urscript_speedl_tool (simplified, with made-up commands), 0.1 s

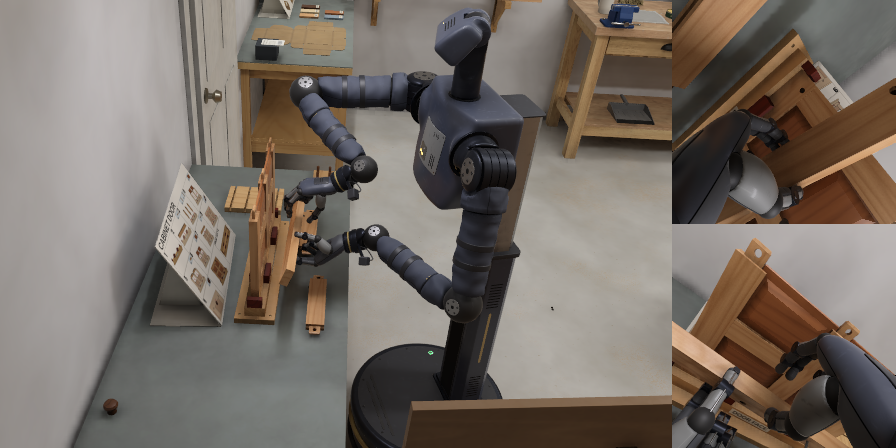R -49 1023 1528, -34 94 1, -94 -34 3, 41, tips 15 19 124, 24 75 126, 7 75 125, -10 40 66, -21 39 59. L -61 1077 1468, -93 -36 4, 37 -93 1, 42, tips 14 -18 124, 24 -75 125, 7 -76 125, -10 -43 56, -22 -42 51. Base. Camera 1268, 3 56 82, 100 -5 0

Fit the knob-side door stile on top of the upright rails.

right: speedl(in_tool([0.000, 0.000, 0.000, 0.00, 0.00, 0.00]), a=5)
right: rq_move(144)
right: set_thumb([0.000, 0.000, 0.000])
right: set_index([0.000, 0.000, 0.000])
right: set_middle([0.000, 0.000, 0.000])
right: set_ring([0.000, 0.000, 0.000])
right: set_little([0.000, 0.000, 0.000])
left: speedl(in_tool([-0.010, -0.006, 0.001, 0.00, 0.02, -0.03]), a=5)
left: rq_move(182)
left: set_thumb([0.000, 0.000, 0.000])
left: set_index([0.000, 0.000, 0.000])
left: set_middle([0.000, 0.000, 0.000])
left: set_ring([0.000, 0.000, 0.000])
left: set_little([0.000, 0.000, 0.000])
set_base([0.000, 0.000, 0.00])
